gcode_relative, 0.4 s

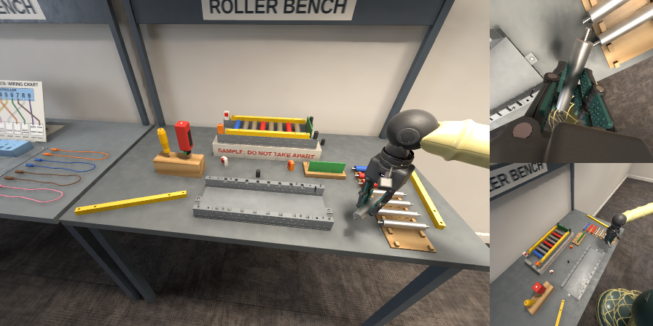R 592 -229 109, -2 -1 -100, -64 -77 1, 23. Base. Camera 134 21 542, 77 20 -61, 25 -97 0

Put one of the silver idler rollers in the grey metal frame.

G91 G1 X10.7 Y75.1 Z-0.1 A0.0 B-0.3 C24.8 S0.5
